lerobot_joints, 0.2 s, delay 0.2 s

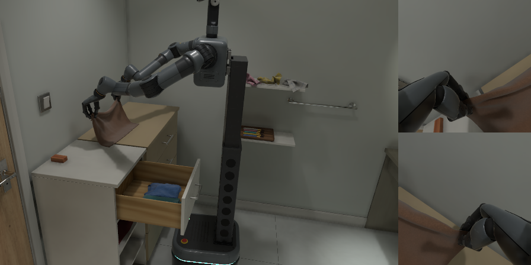R joints 62 54 -86 93 36 -53 84, 663 -180 1119, -1 1 -100, 99 -14 -1, 1, tips 16 36 125, 24 53 125, 6 54 126, -13 48 121. L joints 50 44 -64 83 34 -54 59, 693 158 1120, 0 0 -100, -100 3 0, 2, tips 17 -31 125, 24 -50 125, 6 -51 126, -13 -47 121. Torso joints 945. Base. Camera -31 1776 1735, 6 -92 -38, -99 -9 5
{"right_j1.pos": 61.5, "right_j2.pos": 54.4, "right_j3.pos": -85.6, "right_j4.pos": 92.8, "right_j5.pos": 35.7, "right_j6.pos": -52.6, "right_j7.pos": 84.0, "right_grip.pos": 1, "right_thumb_x.pos": 15.8, "right_thumb_y.pos": 36.0, "right_thumb_z.pos": 124.7, "right_index_x.pos": 24.0, "right_index_y.pos": 52.8, "right_index_z.pos": 125.5, "right_middle_x.pos": 5.6, "right_middle_y.pos": 53.5, "right_middle_z.pos": 125.9, "right_ring_x.pos": -12.6, "right_ring_y.pos": 47.9, "right_ring_z.pos": 121.2, "left_j1.pos": 49.6, "left_j2.pos": 43.8, "left_j3.pos": -64.0, "left_j4.pos": 83.3, "left_j5.pos": 34.0, "left_j6.pos": -54.1, "left_j7.pos": 58.9, "left_grip.pos": 2, "left_thumb_x.pos": 17.2, "left_thumb_y.pos": -31.5, "left_thumb_z.pos": 124.8, "left_index_x.pos": 23.7, "left_index_y.pos": -49.6, "left_index_z.pos": 124.6, "left_middle_x.pos": 5.6, "left_middle_y.pos": -51.0, "left_middle_z.pos": 125.8, "left_ring_x.pos": -12.6, "left_ring_y.pos": -47.3, "left_ring_z.pos": 121.0, "t1.pos": 944.6, "forward.pos": 0.0, "left.pos": 0.0, "turn_left.pos": 0.0}

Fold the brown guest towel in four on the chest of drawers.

{"right_j1.pos": 60.5, "right_j2.pos": 47.1, "right_j3.pos": -86.1, "right_j4.pos": 79.9, "right_j5.pos": 35.9, "right_j6.pos": -47.2, "right_j7.pos": 81.3, "right_grip.pos": 0, "right_thumb_x.pos": 19.1, "right_thumb_y.pos": 61.7, "right_thumb_z.pos": 114.8, "right_index_x.pos": 23.0, "right_index_y.pos": 38.5, "right_index_z.pos": 119.5, "right_middle_x.pos": 5.6, "right_middle_y.pos": 44.4, "right_middle_z.pos": 121.1, "right_ring_x.pos": -13.2, "right_ring_y.pos": 47.8, "right_ring_z.pos": 121.2, "left_j1.pos": 51.8, "left_j2.pos": 36.0, "left_j3.pos": -65.7, "left_j4.pos": 68.6, "left_j5.pos": 35.1, "left_j6.pos": -47.8, "left_j7.pos": 55.2, "left_grip.pos": 0, "left_thumb_x.pos": 18.9, "left_thumb_y.pos": -57.4, "left_thumb_z.pos": 115.9, "left_index_x.pos": 22.8, "left_index_y.pos": -36.0, "left_index_z.pos": 119.1, "left_middle_x.pos": 5.6, "left_middle_y.pos": -43.2, "left_middle_z.pos": 122.0, "left_ring_x.pos": -12.2, "left_ring_y.pos": -47.3, "left_ring_z.pos": 120.9, "t1.pos": 944.6, "forward.pos": 0.1, "left.pos": 0.0, "turn_left.pos": 0.0}
